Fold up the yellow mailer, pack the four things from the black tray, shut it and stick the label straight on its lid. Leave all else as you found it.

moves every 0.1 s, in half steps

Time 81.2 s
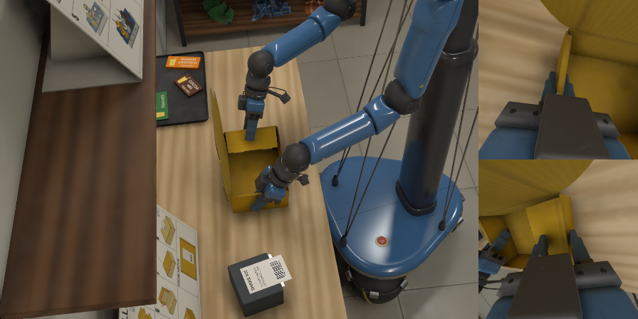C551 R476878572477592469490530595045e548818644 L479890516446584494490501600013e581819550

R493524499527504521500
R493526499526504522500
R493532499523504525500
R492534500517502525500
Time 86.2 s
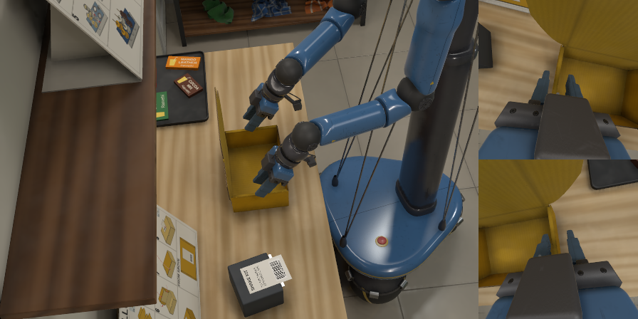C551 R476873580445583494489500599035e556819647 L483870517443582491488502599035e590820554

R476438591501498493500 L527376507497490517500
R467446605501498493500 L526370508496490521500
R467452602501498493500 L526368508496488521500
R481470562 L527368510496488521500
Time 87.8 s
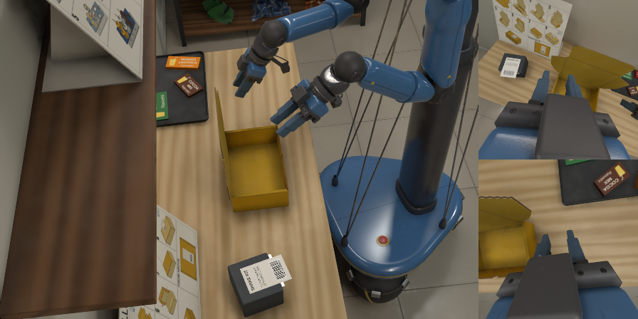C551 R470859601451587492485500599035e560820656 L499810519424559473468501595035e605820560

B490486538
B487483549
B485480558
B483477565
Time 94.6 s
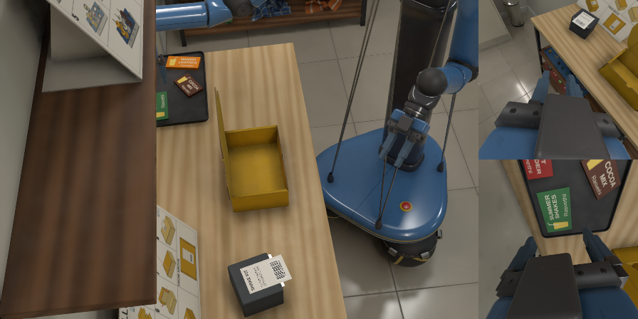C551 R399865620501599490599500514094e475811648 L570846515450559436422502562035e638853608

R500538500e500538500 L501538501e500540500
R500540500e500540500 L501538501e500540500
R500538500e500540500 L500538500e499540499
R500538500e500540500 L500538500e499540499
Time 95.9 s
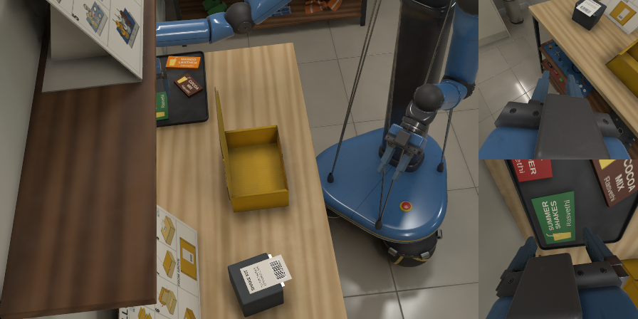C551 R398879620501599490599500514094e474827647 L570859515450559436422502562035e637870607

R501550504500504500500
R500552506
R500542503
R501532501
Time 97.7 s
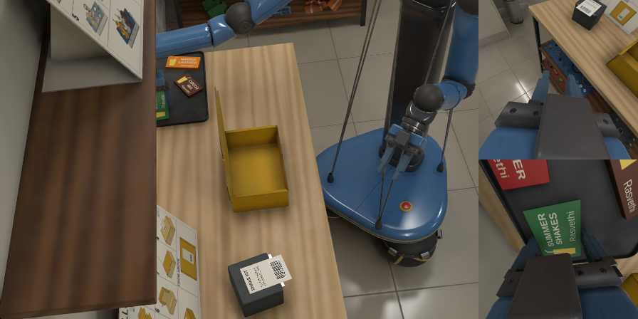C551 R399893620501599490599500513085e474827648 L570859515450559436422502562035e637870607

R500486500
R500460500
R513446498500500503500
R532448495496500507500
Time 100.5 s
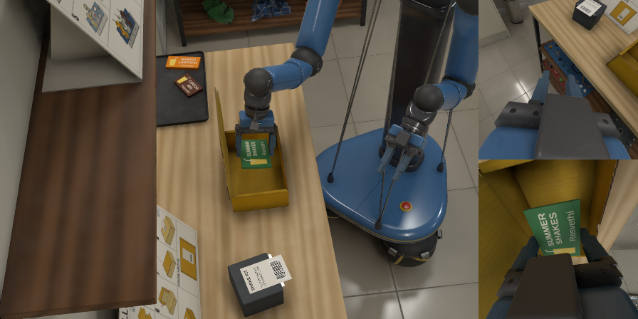C551 R481873547491596473599512509085e523855625 L570859515450559436422502562035e637870607

R500592486527500484500
R500592497522500486500
R501574501515500490500
R500548500510498496500
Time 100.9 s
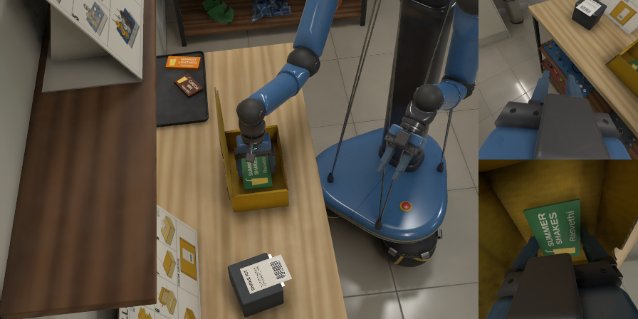C551 R481891547501599488599500510085e521851621 L570859515450559436422502562035e637870607

R500524500506498497500
R501508501501500499500
R501500501
hold
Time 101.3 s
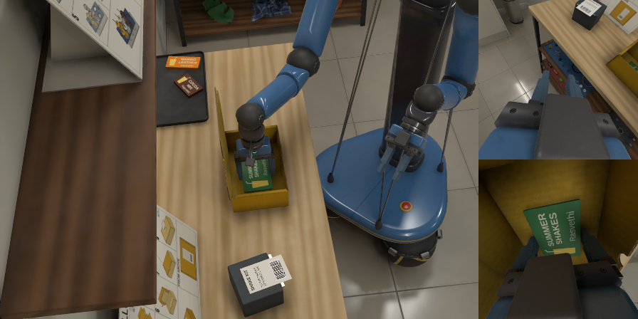C551 R481893547501599490599500510085e520851620 L570859515450559436422502562035e637870607

R500500500500500500509
hold
hold
hold
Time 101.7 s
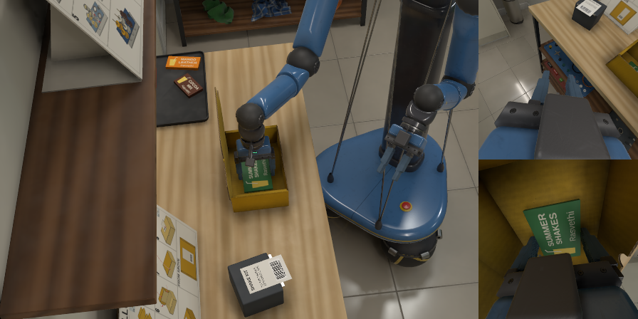C551 R481893547501599490599500510093e520851620 L570859515450559436422502562035e637870607

hold
hold
R500498500
R500470500493500504500
R500434500483500509500
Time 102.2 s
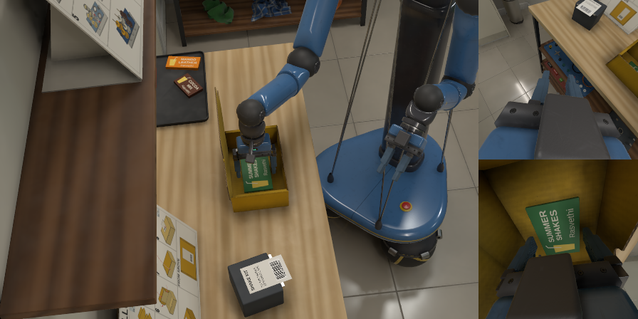C551 R481888546499599486599502510094e521851621 L570859515450559436422502562035e637870607

R501414501476500513500
R500408503473500516500
R497416523475500517500
R495430551478502517500
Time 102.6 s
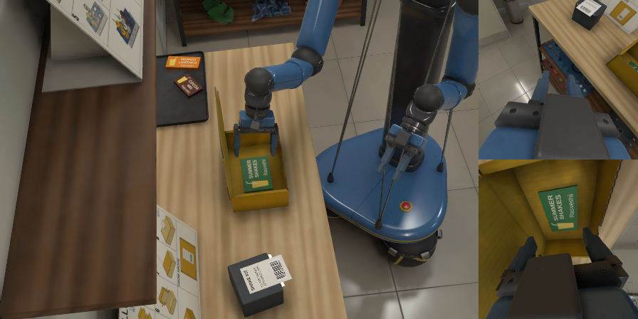C551 R481869550487593467598517508094e523856626 L570859515450559436422501562035e637870607

R491458584485502516500
R487486608490502516500
R487500619496504516500
R488502622500504514500
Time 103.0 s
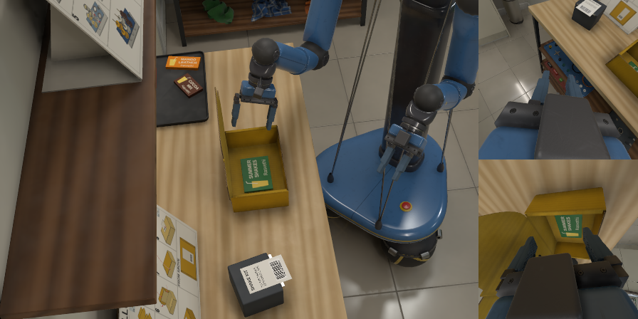C551 R479865574475588461596529505094e530864643 L570859515450559436422502562035e637870607

R485504622506506514500
R480504620510506513500
R463506612514506511500
R439508603516506510500
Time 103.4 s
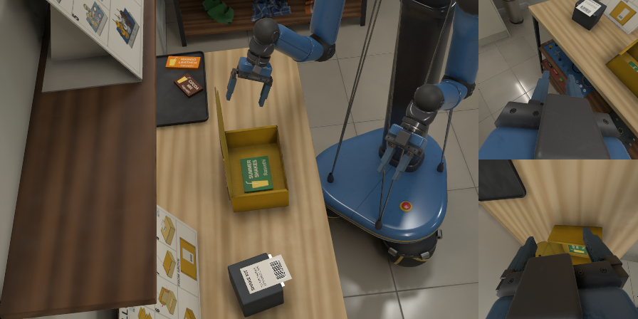C551 R472866599465588468593538503094e536868656 L570859515450558436422501562035e637870607

R418510587516506510500
R405514575517506508500
R398516568518506504500
R396514566518506501500
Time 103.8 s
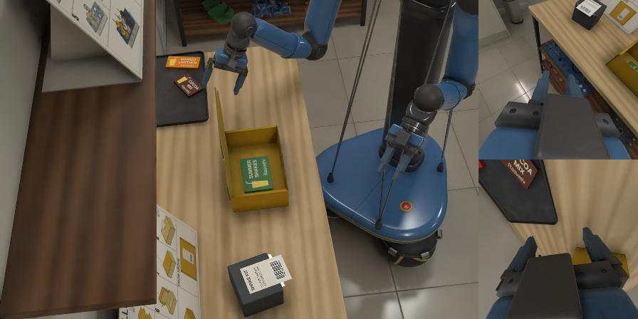C551 R451869616461590480591541505094e530867657 L570859515450559436422502562035e637870607

R396514566518506498500
R396514566520506494500
R396516566518504490500
R396516566517504488500
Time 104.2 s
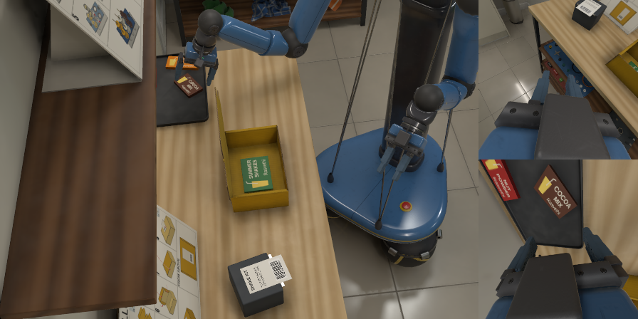C551 R429872630466594494594534507094e514862656 L570859515450559436422502562035e637870607

R398516565515504484500
R399516564515502479500
R406514559515502476500
R416514555512502476500
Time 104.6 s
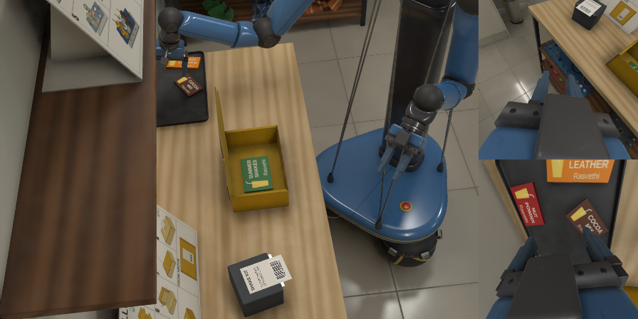C551 R408876643482598505598517508094e493850656 L570859515450559436422502562035e637870607

R424514549510502476500
R436510543507502482500
R444506538504500487500
R445508536503500489500
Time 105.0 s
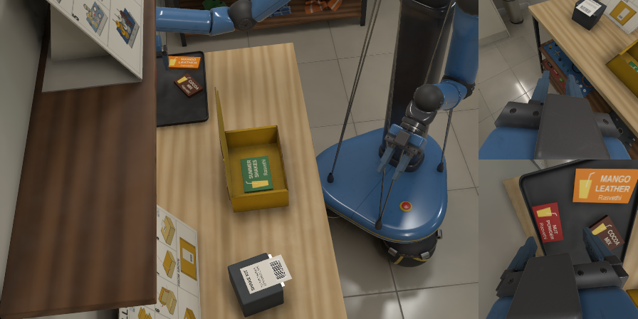C551 R395878651496599509600504508094e476833658 L570859515450559436422502562035e637870607

R461504526503500491500
R482500513
hold
hold
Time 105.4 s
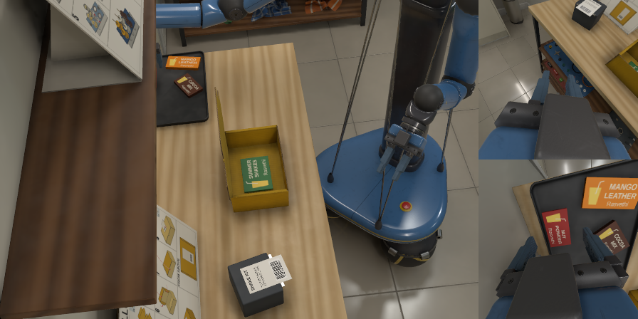C551 R390879655499599510600500508094e470823659 L570859515450559436422502562035e637870607

hold
hold
R516522501493500499481
R530542501486500497500
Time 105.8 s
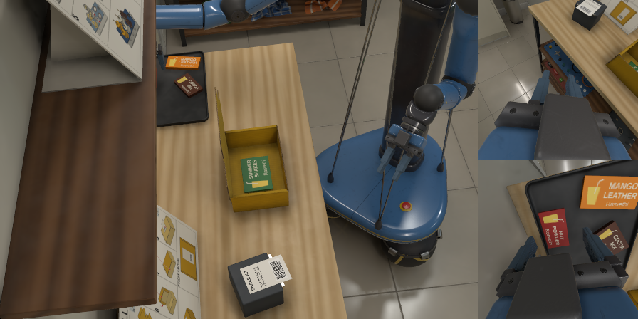C551 R392882655500600507600499508094e471825659 L570859515450559436422502562035e637870607

R527546501486502500500
R518538501489502500500
R511530500
R506522500
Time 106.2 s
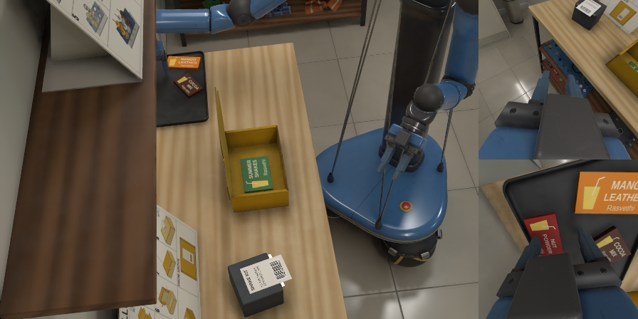C551 R396890655500600500600500507075e475832662 L570859515450559436422502562035e637870607

R508514500
R516506501
R521506501
R518504501
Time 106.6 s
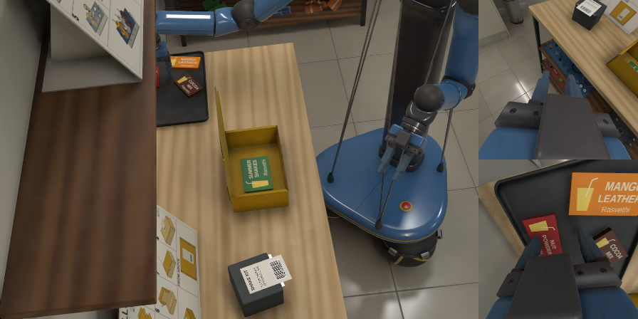C551 R399890655499600500600501507075e478836662 L570859515450559436422502562035e637870607

R506492500
R490482499
R476476499
R470478499
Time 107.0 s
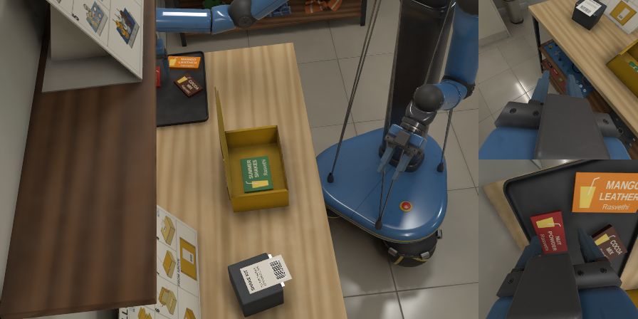C551 R397887655500600500600500507075e476833662 L570859515450559436422502562035e637870607

R482486499
R493494499
hold
hold
hold
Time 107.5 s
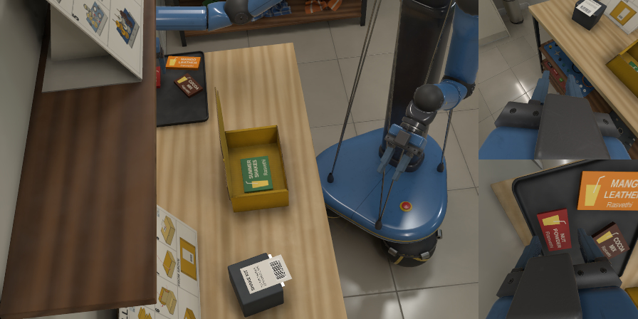C551 R394886655500600500600500507075e473829662 L570859515450559436422502562035e637870607

R499516501
R497534500
R497534500
R499524499
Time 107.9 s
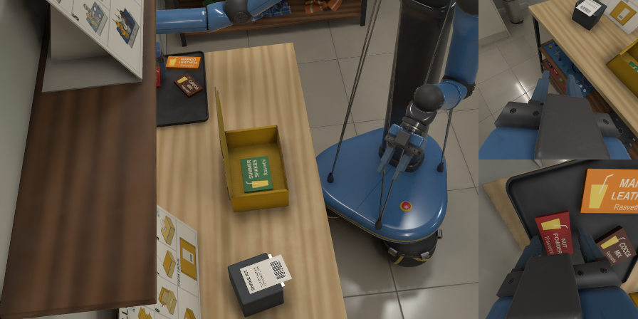C551 R393891655501600500600499507075e473829662 L570859515450559436422502562035e637870607

R500512500
hold
hold
R500500500500500500496
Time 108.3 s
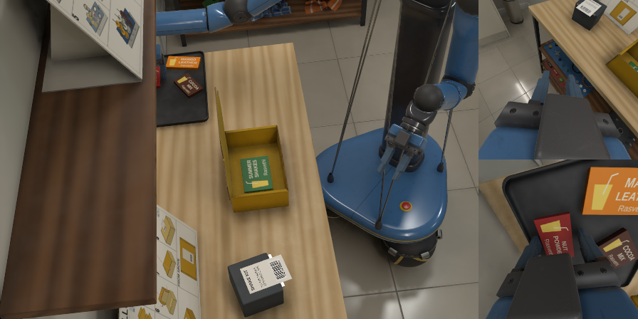C551 R393893655500600500600500507075e473829662 L570859515450559436422502562035e637870607

R500500500
hold
R500500500500500500496
hold
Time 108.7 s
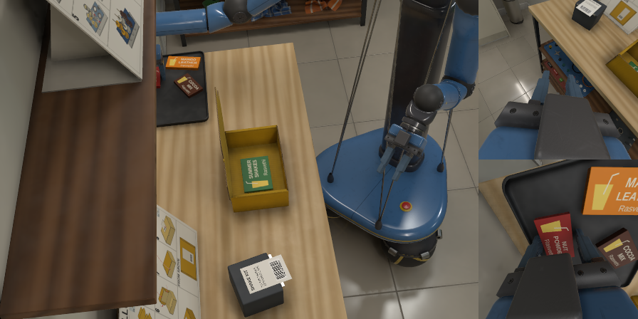C551 R393893655500600500600500507067e473828662 L570859515450559436422502562035e637870607

R500498500500500500496
hold
R501500501500500500496
hold
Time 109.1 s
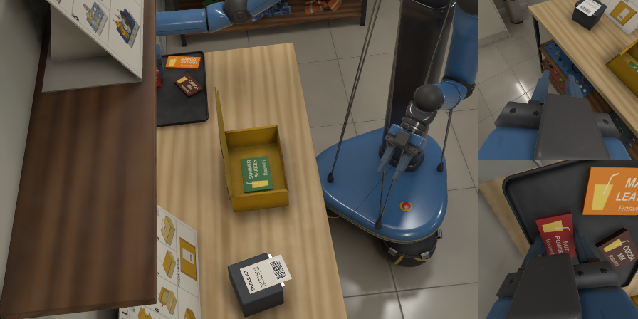C551 R393893655500600500600500507059e473828662 L570859515450559436422502562035e637870607

R500500500500500500496
hold
R501498499
hold
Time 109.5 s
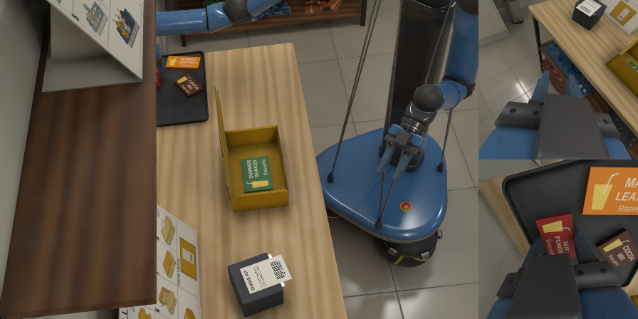C551 R394893655500600500600500507057e473828662 L570859515450559436422502562035e637870607

R500500500500500500496
hold
hold
R500498500
R500492500e501496501 L500492500e500492500
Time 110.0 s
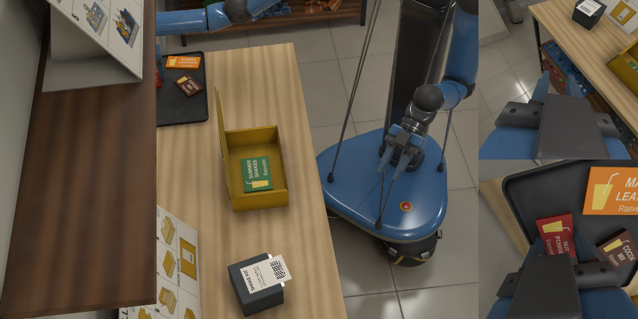C551 R393893655500600500600500507057e473828662 L570859515450559436422502562035e637870607

R500480500e501482501 L500480500e500480500
R501466501e500468500 L501468501e501466501
R501454501e501462501 L501458501e500460500
R501448501e501462501 L501448501e496460493
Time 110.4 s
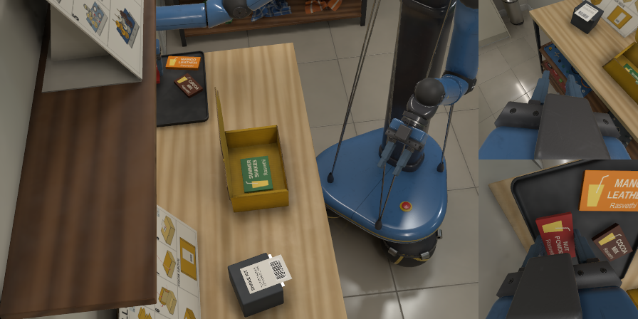C551 R393886655500600500600500507057e473822662 L570852515450559436422502562035e637863607

R500452500e500462500 L500452500e497462494
R500460500e500462500 L501460499e499462499
R500462500e500462500 L500462500e500462500
R500460500e500462500 L500460500e500462500
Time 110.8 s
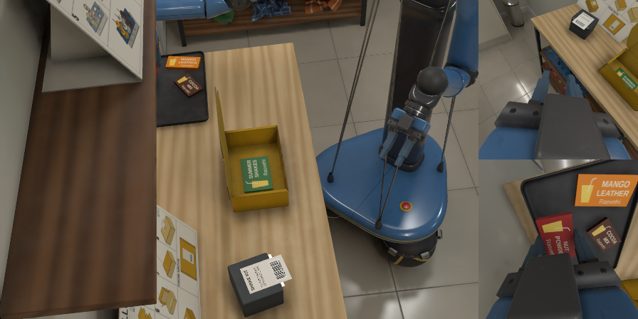C551 R393876655500600500600500507057e473814662 L570843515450559436422502562035e636855606

R500462500e500462500 L500464500e501462501
R501464499e500462500 L500464500e501462501
R501460499e500462500 L500460500e500460500
R500460500e500462500 L500460500e500460500
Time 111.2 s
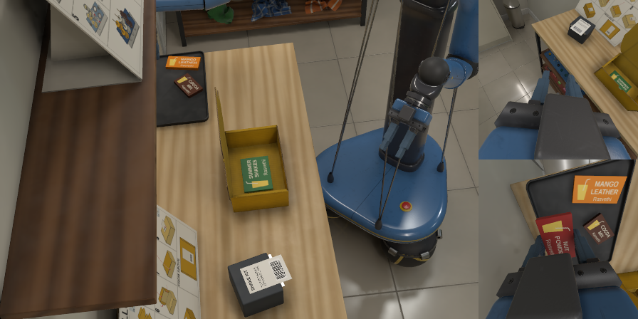C551 R394868655500600500600500507057e473805662 L570834515450559436422502562035e636846606

R500460500e500462500 L500460500e500460500
R500462500e500462500 L501462501e501460501
R500466500e500460500 L503466500e503460506
R500476500e500462500 L501478499e506462508
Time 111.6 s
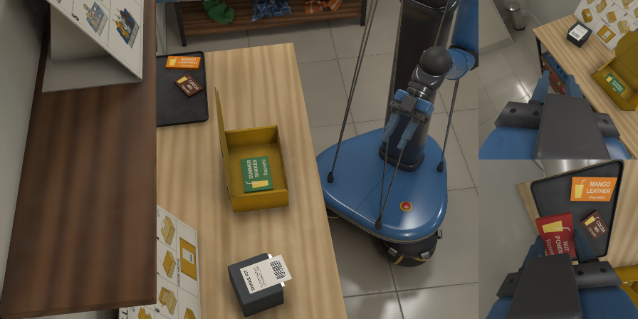C551 R393860655500600500600500507057e473796662 L570826515450559436422502562035e637837606

L500490500e504480507
hold
R500498500
hold
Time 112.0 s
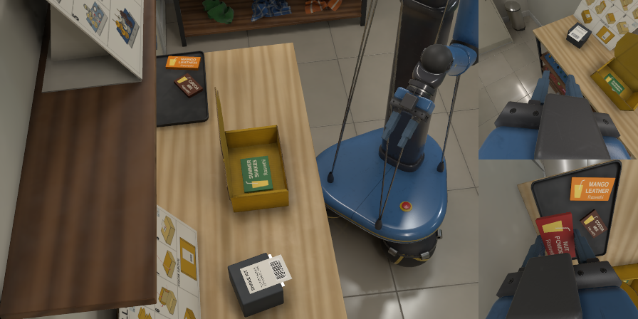C551 R393858655500600500600500507057e473793662 L570825515450559436422502562035e637835607

hold
R534500483500490500500
R566502467500480500500
R583504458500474500500
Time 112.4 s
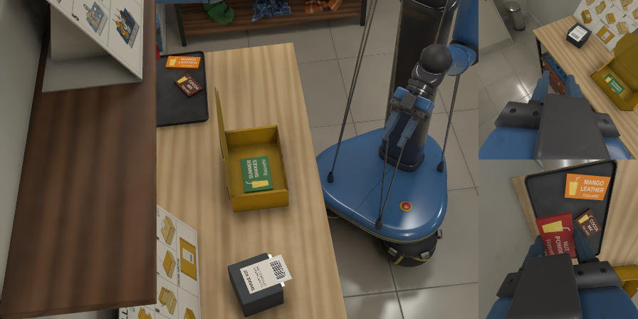C551 R400859651500600500599500515057e480803660 L570824515450559436422502562035e637835607

R593502451500470500500
R602506443499466501500
R605504443499466504500
R605502443497466509500
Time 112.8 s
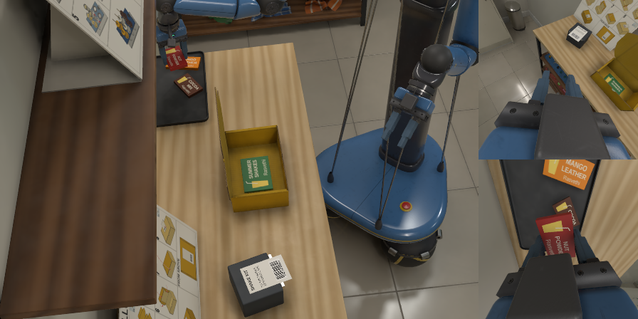C551 R422859639497600499592503538057e499819657 L570825515450559436422502562035e637835607

R605502443497466511500
R605502443497466511500
R605502443497466509500
R605502443497466506500
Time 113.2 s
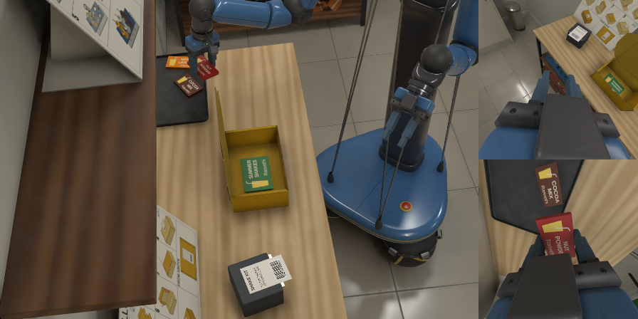C551 R445859627489599496579512560057e520830657 L570824515450559436422502562035e637835607

R605504443499464504500
R604506442500464500500
R604506439500464500500
R601506434500464500500
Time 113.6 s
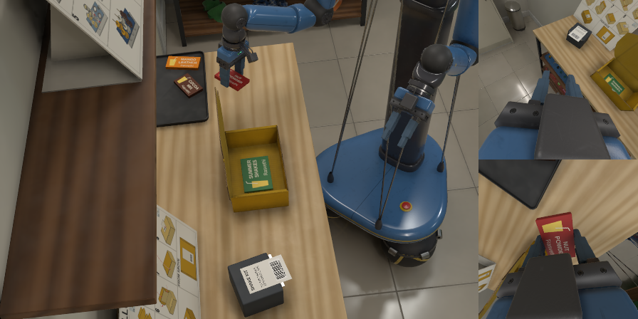C551 R468861614488599493560513579057e535834659 L570824515450559436422502562035e637835607

R589504422499466499500
R572504409500466497500
R547504395500464497500
R522508385504464496500
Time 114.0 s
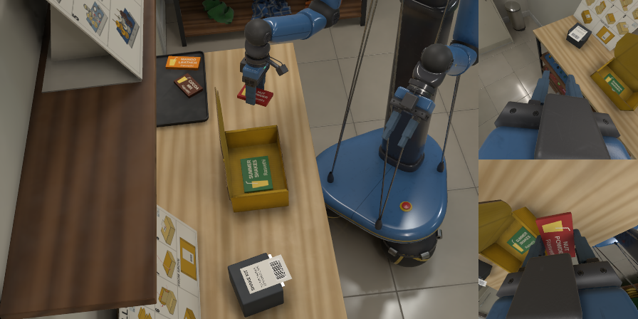C551 R483862594491599490537512592057e537833655 L570824515450558436422502562035e637835607

R505512383508464494500
R497514383510466493500
R491514383510466493500
R490514384510466493500
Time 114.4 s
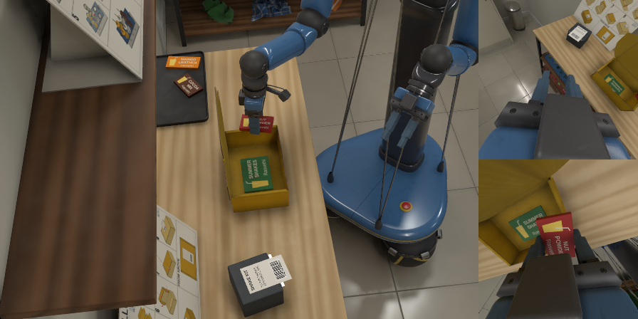C551 R483865568498600497511503599057e527826635 L570824515450559436422502562035e637835607

R493520390506468497500
R493534404501472499500
R495556439499482499500
R498574470497492500500
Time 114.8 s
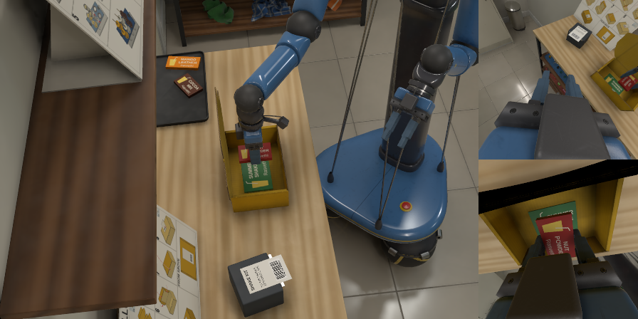C551 R481874548501600501492499600057e520814618 L570825515450559436422502562035e637835607

R498582490499496501500
R499574499499498501500
R500552500
R500532500
